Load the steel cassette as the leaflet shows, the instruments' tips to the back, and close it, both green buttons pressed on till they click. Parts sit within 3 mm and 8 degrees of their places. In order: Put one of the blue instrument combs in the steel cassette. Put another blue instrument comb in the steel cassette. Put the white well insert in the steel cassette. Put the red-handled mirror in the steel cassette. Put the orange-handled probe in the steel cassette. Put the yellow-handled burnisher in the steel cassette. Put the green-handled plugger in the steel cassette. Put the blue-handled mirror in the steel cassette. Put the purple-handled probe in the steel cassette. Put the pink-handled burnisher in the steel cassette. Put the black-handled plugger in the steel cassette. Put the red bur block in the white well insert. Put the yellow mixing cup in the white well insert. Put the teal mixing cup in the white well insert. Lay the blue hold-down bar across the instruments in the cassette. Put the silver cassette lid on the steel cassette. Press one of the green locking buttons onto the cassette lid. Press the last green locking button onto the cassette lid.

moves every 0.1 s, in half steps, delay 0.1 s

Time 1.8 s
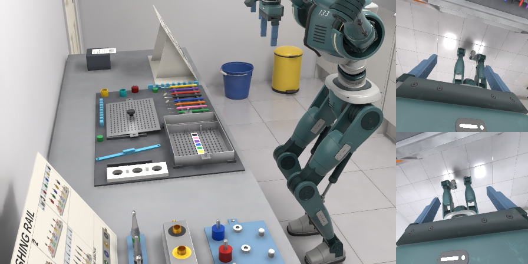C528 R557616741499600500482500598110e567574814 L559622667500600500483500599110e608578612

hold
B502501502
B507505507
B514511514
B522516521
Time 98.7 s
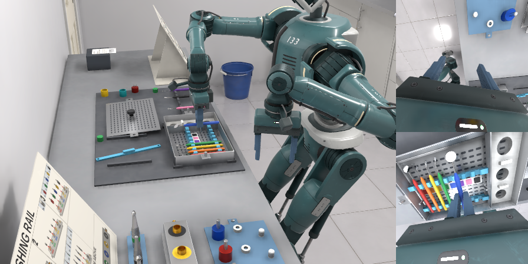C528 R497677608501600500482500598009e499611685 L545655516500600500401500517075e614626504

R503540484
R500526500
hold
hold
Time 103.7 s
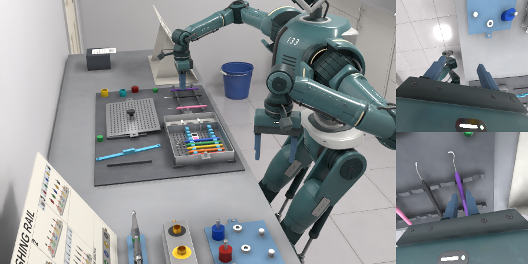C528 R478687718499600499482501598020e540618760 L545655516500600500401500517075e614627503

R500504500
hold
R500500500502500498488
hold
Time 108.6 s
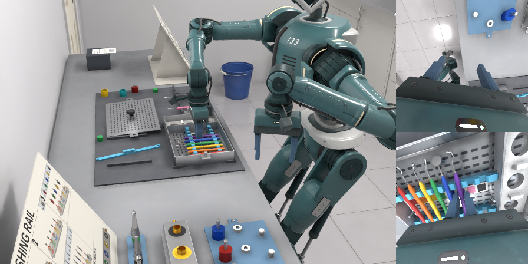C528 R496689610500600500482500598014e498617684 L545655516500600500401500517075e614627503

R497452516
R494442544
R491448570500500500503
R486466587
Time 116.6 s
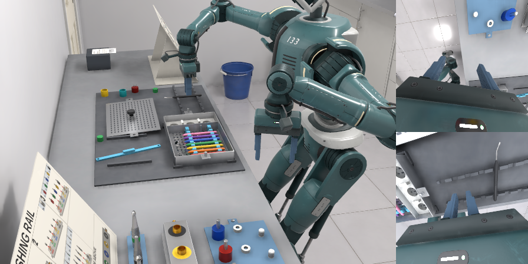C528 R485675679499600498481502598020e521612746 L545655516500600500401500517075e614626504

R485518591
R489526570
R494532540
R497526514
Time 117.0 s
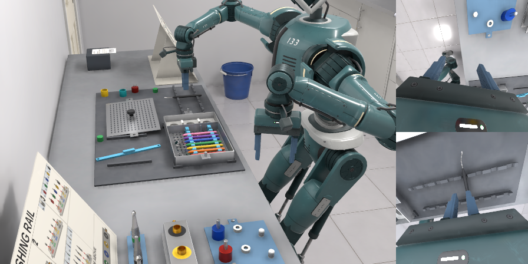C528 R482678698499600498481501598020e532614755 L545655516500600500401500517075e614627503

R500514504
hold
hold
hold
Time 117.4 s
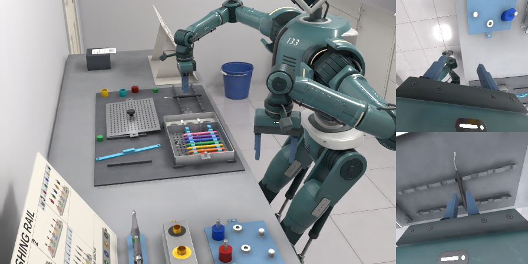C528 R482682700499600499481501598020e532615756 L545655516500600500401500517075e614627503

R498516500
R498534498502500500500
R500536500
R500526500
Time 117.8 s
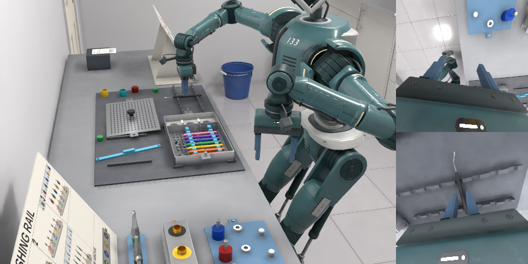C528 R481687700499600500481500598020e532616755 L545655516500600500401500517075e614627503

R502514500
hold
hold
R498500500500500500488
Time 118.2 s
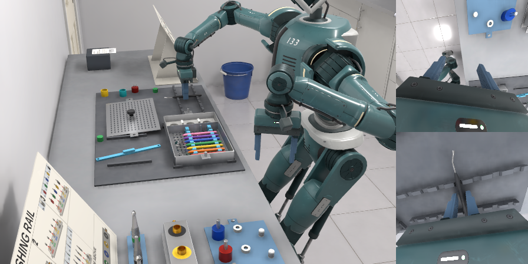C528 R481689700499600500481500598020e531617755 L545655516500600500401500517075e614627503

hold
R500500498
hold
R500496500
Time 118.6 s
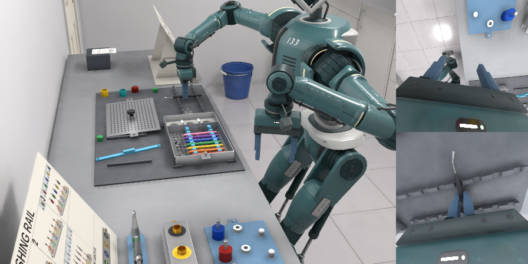C528 R481689700499600500481500598009e531617755 L545655516500600500401500517075e614627503

R500478500500500500497
R500456492
R506440464
R509438434
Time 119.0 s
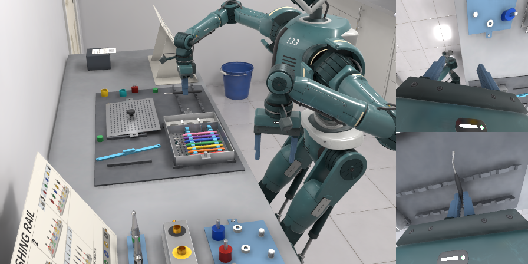C528 R482683699499600500481500598009e531616755 L545655516500600500401500517075e614627503

R514456411e452474460
R515476397e441476445
R517490391e437482435
R517498391
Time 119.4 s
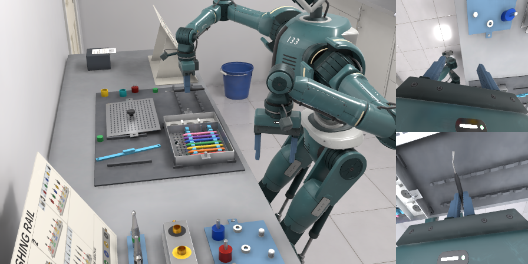C528 R485675679499600500481500598009e522611747 L545655516500600500401500517075e614626504

R517500391
R517500391
R515500391
R515500391e457492402
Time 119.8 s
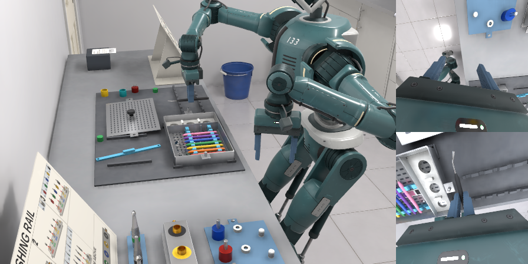C528 R489674654500600500481500598009e509609729 L545655516500600500401500517075e614627503

R515502393e465494402
R515504393e471502398
R517518399e479510405
R514532415e486518417
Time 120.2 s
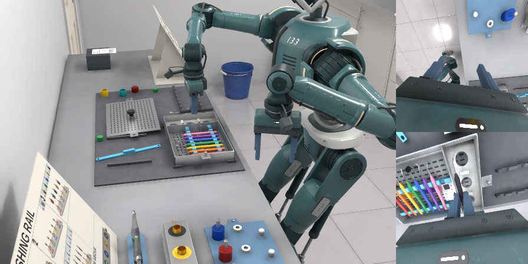C528 R492675631500600500481500598009e500609707 L545655516500600500401500517075e614626503

R506542450e493524448
R503542484e497522482
R500526500
hold
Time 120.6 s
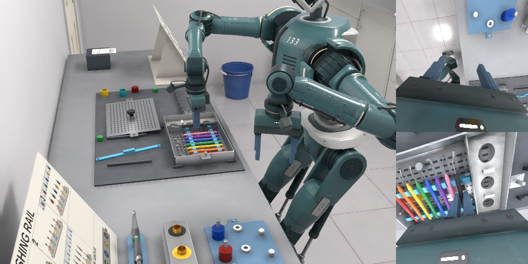C528 R494684621500600500481500598009e498613695 L545655516500600500401500517075e614626504

hold
hold
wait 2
R498512502
R498522502
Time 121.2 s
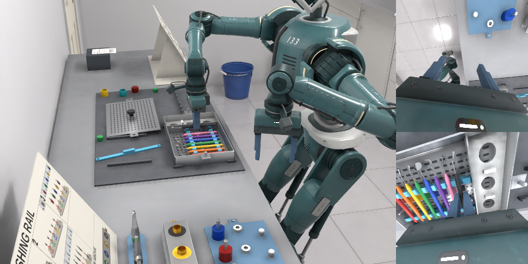C528 R494684621500600500481500598009e498613695 L545655516500600500401500517075e614626504

R498524502
R500518500
R500510500
hold
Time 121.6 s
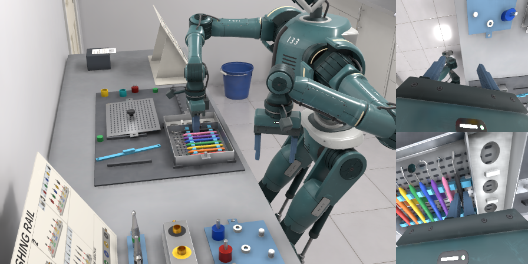C528 R494689622500600500481500598009e498616695 L545655516500600500401500517075e614626504

R500502500
hold
R500502500500500500505
hold
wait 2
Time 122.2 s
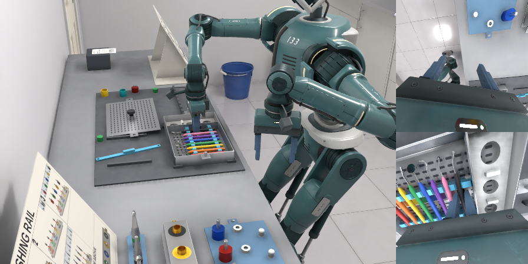C528 R494689622500600500481500598014e498616695 L545655516500600500401500517075e614626504

R500496500
R500476500
R498454504500500500503
R483440527500504500500
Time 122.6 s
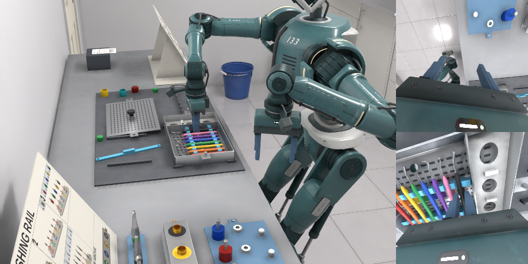C528 R493685622500600500481500598014e498615695 L545655516500600500401500517075e614626504

R465442554500508502500
R450460576500512502500
R444482587500512502505
R439496591500514504500
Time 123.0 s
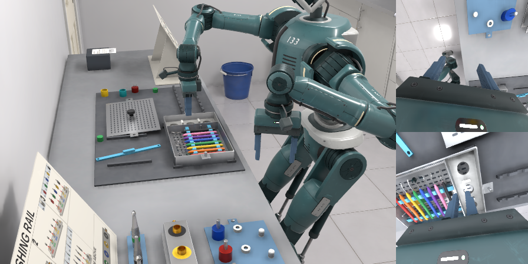C528 R485675635499600499488501599021e500609706 L545655516500600500401500517075e614626504

R439500593500514504500e523496569
R439500595502514504500
R437500595502514504506
R437500595502514504500
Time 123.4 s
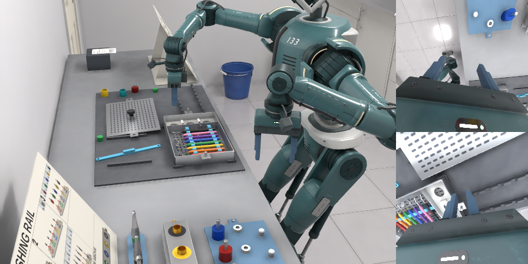C528 R472675655496600500498500600026e505609722 L545655516500600500401500517075e614627504

R439502593500514504500
R439502593500514504500
R439500595502514504505
R437500595502514506500
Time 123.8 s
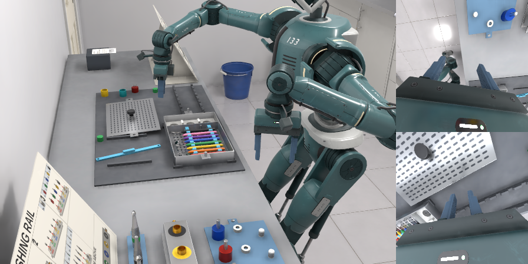C528 R458675676493600500509501600032e510611732 L545655516500600500401500517075e614627504

R437500593502514506503e515498521
R439500593500514504500
R439500595500514504503
R439500595502514504500
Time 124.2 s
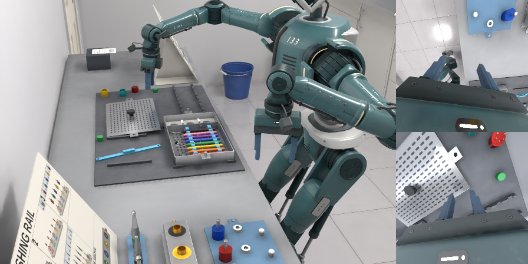C528 R445675696490599501519501598039e513612736 L545655516500600500401500517075e614626504

R437500595502514506500
R440504589502514506500
R444510583502514504503
R461518558
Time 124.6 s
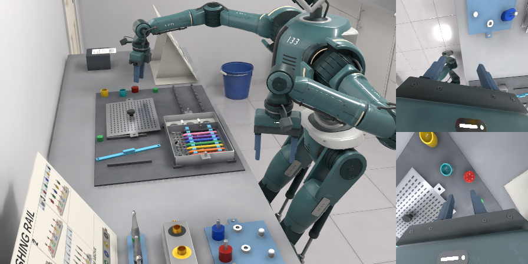C528 R431675717487599503530501595042e512614735 L545655516500600500401500517075e614627504

R476524533500504502500
R489518511
hold
hold
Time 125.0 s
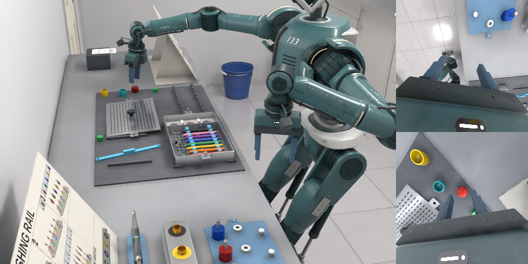C528 R427679723486599503533502595042e509617731 L545655516500600500401500517075e614627504

R500500500
R500504500
R500522500502502502500
R500540500
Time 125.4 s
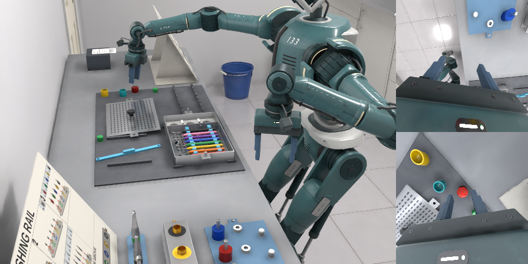C528 R427680723486599503533502594042e509618731 L545655516500600500401500517075e614626504

R500542500
R500534500
R500518500
R500506500
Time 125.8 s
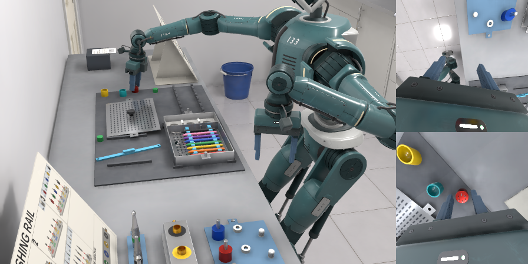C528 R427688723485599504534501594042e509621731 L545655516500600500401500517075e614626504

hold
R500500500502500500484
hold
hold
hold
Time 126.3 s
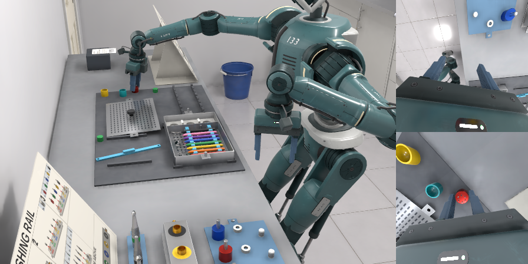C528 R427688723485599505533501594029e509621730 L545655516500600500401500517075e614626504

R500496500
R500478500
R502456496
R513438477498496500500
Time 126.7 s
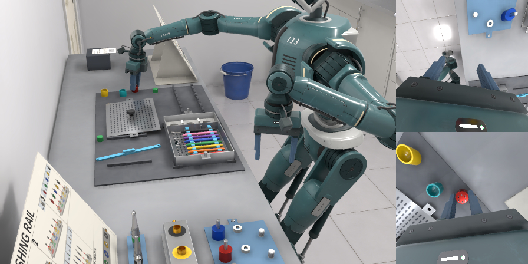C528 R427687723485599505533501594029e509621731 L545655516500600500401500517075e614626504

R524434451498492500500
R538454428500488500500e515464521
R546480410500484500500
R551494402500484498500
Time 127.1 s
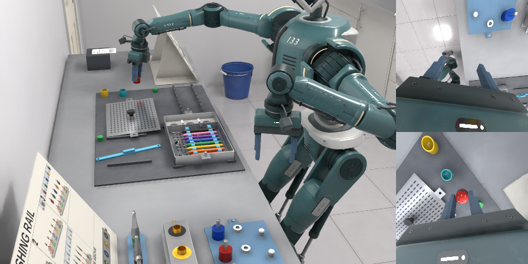C528 R432674714484599504528501596029e512613735 L545655516500600500401500517075e614627504

R551498400500484498500
R551500398500482500500
R551500400498482500500
R551500400498484498500
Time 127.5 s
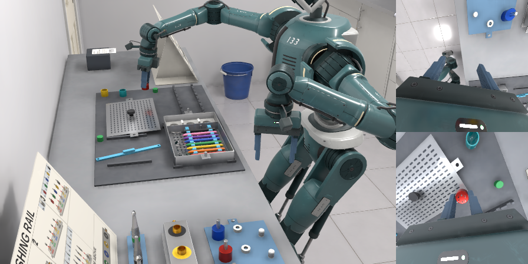C528 R443674692484599503516500599029e512611735 L545655516500600500401500517075e614627503

R551502402500484498500
R551502400500482500500e480490465
R551500402500484500500e480486461
R551500402500484500500
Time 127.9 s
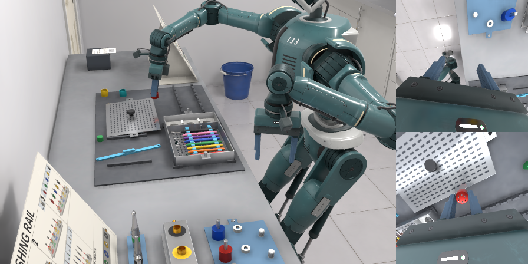C528 R454674671484599500503500600029e509610730 L545655516500600500401500517075e614626504

R549502402500484500500
R549500402498482498500
R551502404498482498500
R546518414500486500500
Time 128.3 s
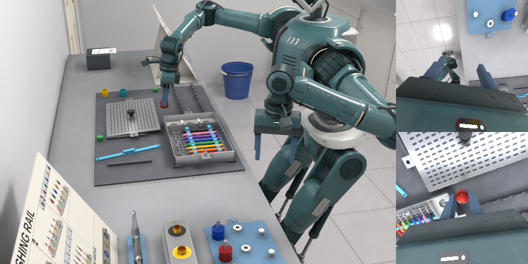C528 R465674649485599498490500600029e503609718 L545655516500600500401500517075e614626504

R536532428500488500500
R520542459
R507540488
R500524500
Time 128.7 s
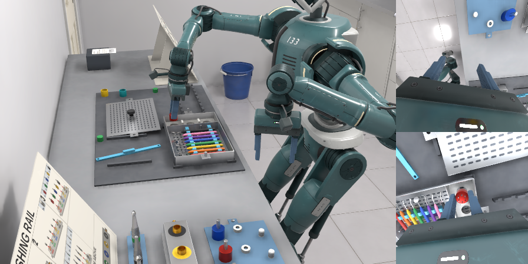C528 R473680634485599498482500598029e500612707 L545655515500600500401500517075e614626504

R500508500
hold
hold
hold
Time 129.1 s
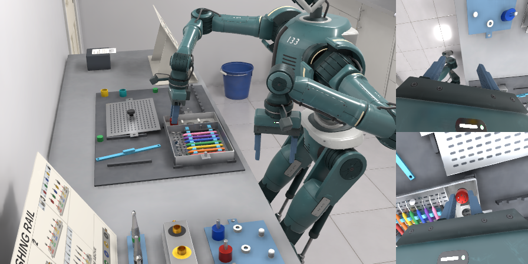C528 R473683634485599497482500598029e500614707 L545655516500600500401500517075e614626504

R500500502
R500502502500498502500
R500508502
R500510500
R500510500
R500512500
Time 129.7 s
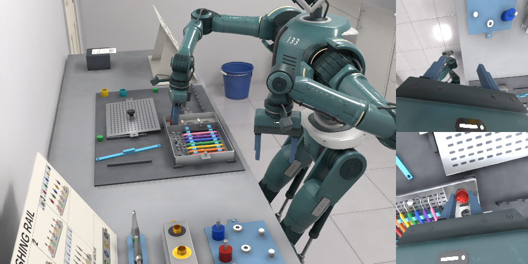C528 R473685634484599497481500598029e500614707 L545655516500600500401500517075e614626504

R500512500
R500510500
hold
hold
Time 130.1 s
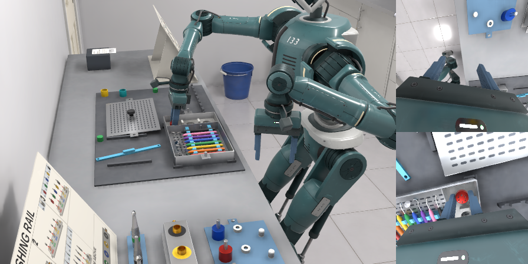C528 R473687634484599497481500598029e500615707 L545655516500600500401500517075e614626504

R500500500498500500510
R500500500498500500507
hold
R500486500e500486498
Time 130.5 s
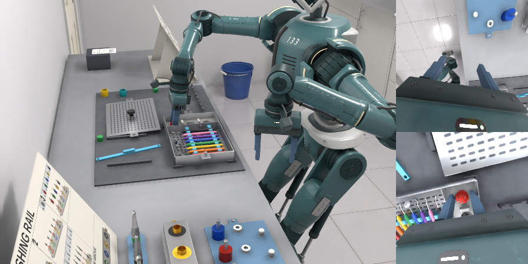C528 R473687634484599496481501598036e500616707 L545655516500600500401500517075e614626504

R500464500
R506436500
R516412501
R532404502
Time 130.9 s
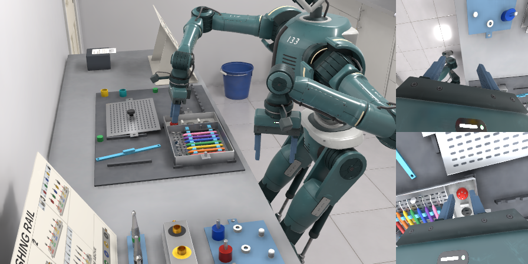C528 R474680634484599496481501598036e500611708 L545655516500600500401500517075e614626504

R550410500
R550428500
R538450502
R522474501
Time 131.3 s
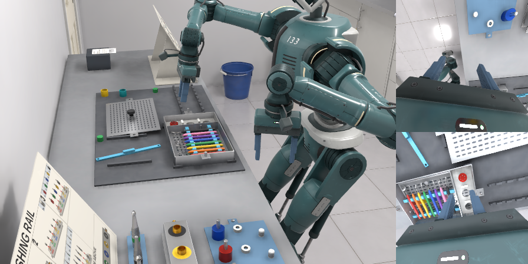C528 R483661635484599496481501598036e502602711 L545655516500600500401500517075e614626504

R510490500
hold
hold
hold
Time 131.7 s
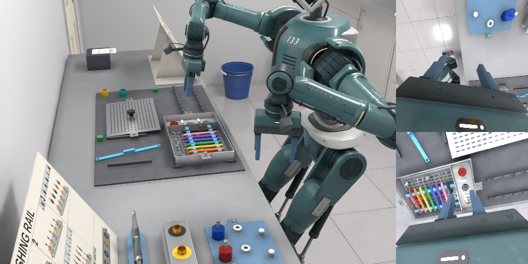C528 R486657635484599496481501598036e503600712 L545655516500600500401500517075e614626504

hold
B500500502
B500497511
B499492526
B498486543
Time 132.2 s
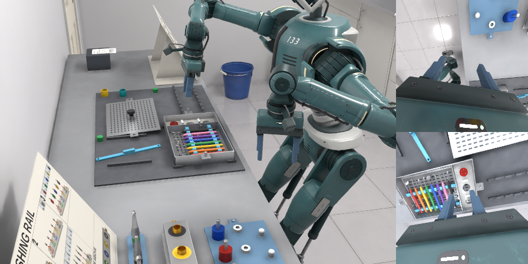C528 R486657633484599496479501598036e502600711 L548655515500600500401500515075e616626504

B498482556
B498480563
B498480564
B498481561
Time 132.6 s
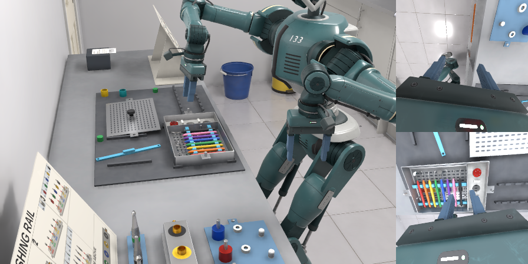C528 R488657622485599493462501593036e491600702 L569655516500600500400500498075e636626516

B498484551
B499488538
B500494520
hold
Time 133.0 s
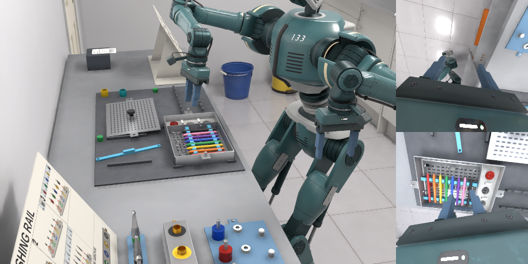C528 R490657613486599491450501586036e481600692 L585655520500600500401500484075e654626530

hold
hold
hold
hold
E491500
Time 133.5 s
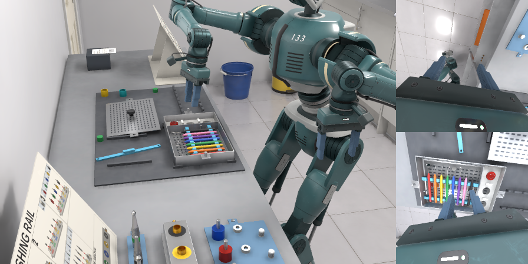C528 R490657613486599491450501586036e481600691 L585655520500600500401500484075e654626531

E468502
E442503
E427504
E435504
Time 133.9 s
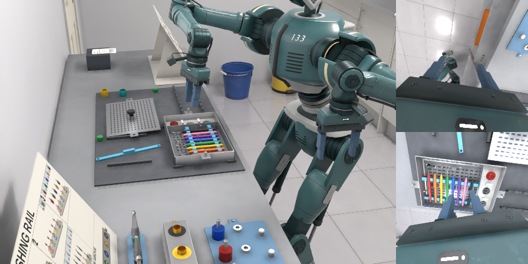C528 R490657613486599491450501586036e481600691 L585655520500600500401500484075e654626531

hold
hold
hold
hold
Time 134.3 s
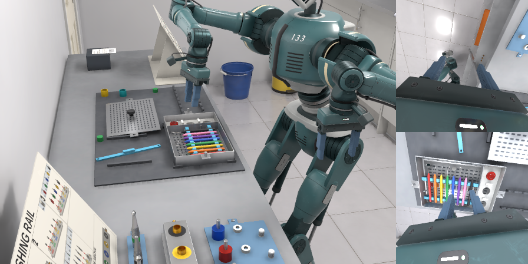C528 R490657613486599491450501586036e481600691 L585655520500600500401500484075e654626531

hold
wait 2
R485504515500504500500
R468506534500508502500
R449510556500514502500
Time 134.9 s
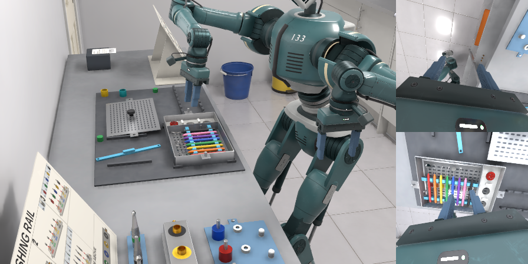C528 R489658614486599491451501587036e481600692 L585655520500600500401500484075e654626531

R434514571500518502500
R428516577500518502500
R428516579500518504500
R426516578500520504500
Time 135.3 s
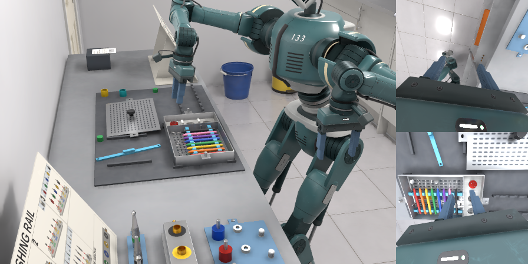C528 R476660628484598493461500592036e481603707 L585655520500600500401500484075e654626531

R426516578500520504503e515512563
R426514578500520504500e517508557
R426514578500520504500e519510557
R428516578502520504500
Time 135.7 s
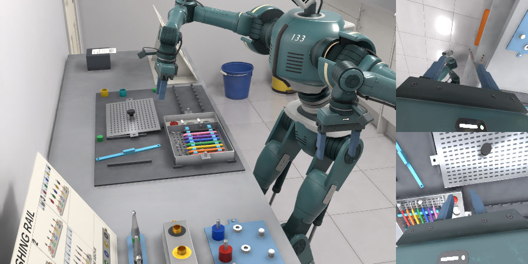C528 R459664645480598495476500597039e484606722 L585655520500600500401500484075e654626531

R428516578502518502500
R426516578500518502500
R426514580500520504500
R428514578500520504500
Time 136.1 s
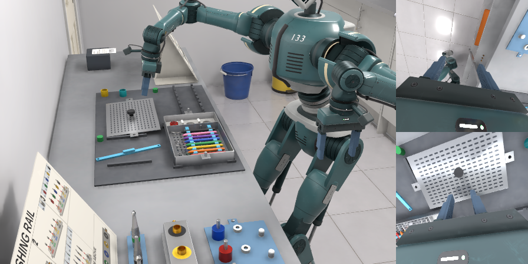C528 R443667662478598498490500599039e488609731 L585655520500600500401500484075e654626531

R426514578500520504500
R424516578500520504500
R426514576500520504503e502504504
R428514578502520504500
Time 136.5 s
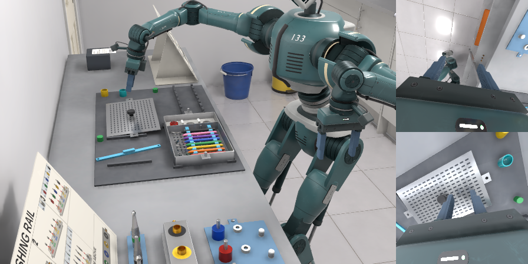C528 R427670679476597501505500600039e490612736 L585655520500600500401500484075e654626531

R428514580502520504500
R426516578500518506500
R426514576500518506500
R430516575500518504500
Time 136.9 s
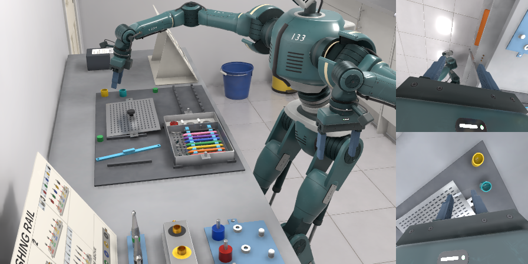C528 R411674697474596505520501598042e489614734 L585655520500600500401500484075e655626531

R434518569500518504500
R451522550502514504500
R473524525
R488514509500502502500
